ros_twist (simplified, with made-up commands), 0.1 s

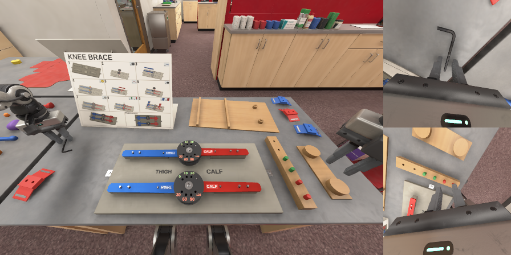R 260 -351 151, 0 0 -100, -81 -59 0, 25. L 442 522 12, 0 0 -100, -39 92 0, 24. Base. Head 0 47. Camera 119 0 428, 68 0 -73, 0 -100 0

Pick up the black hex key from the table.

right_twist: {linear: {x: 0.000, y: 0.000, z: 0.000}, angular: {x: 0.00, y: 0.00, z: 0.00}}
right_gripper: {position: 0.025}
left_twist: {linear: {x: -0.003, y: -0.002, z: 0.001}, angular: {x: 0.00, y: 0.00, z: 0.00}}
left_gripper: {position: 0.000}
cmd_vel: {linear: {x: 0.000, y: 0.000}, angular: {z: 0.00}}
head: {pan: 0.00, tilt: 0.00}
